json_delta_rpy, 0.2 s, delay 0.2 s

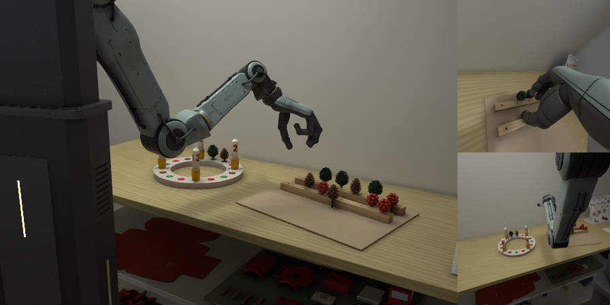R 569 -406 165, 5 -14 -99, 30 -94 15, 44, tips 19 25 149, 31 87 150, 8 88 150, -13 48 79. Base. Camera -813 -559 506, 93 26 -26, 27 -96 1

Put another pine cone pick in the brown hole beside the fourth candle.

{"arm": {"position": {"x": -5.2, "y": -9.0, "z": -25.9}, "rotation": {"roll": -0.1, "pitch": -0.3, "yaw": -1.3}}}
